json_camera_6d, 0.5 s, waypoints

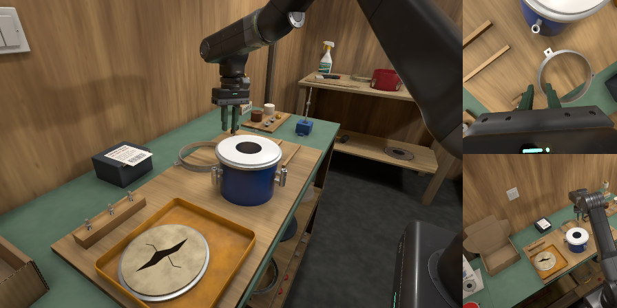R -6 -89 791, -5 93 37, -87 15 -48, 24. Base. Camera 1230, 2 -87 -49
{"arm": {"position": [-0.006, -0.089, 0.791], "rotation": [0.496, 0.342, -0.798, -0.867, 0.147, -0.476], "gripper": 0.024}, "base": [0.000, 0.000, 0.000]}

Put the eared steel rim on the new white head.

{"arm": {"position": [-0.016, -0.026, 0.831], "rotation": [0.478, 0.439, -0.761, -0.878, 0.219, -0.426], "gripper": 0.024}, "base": [0.000, 0.000, 0.000]}
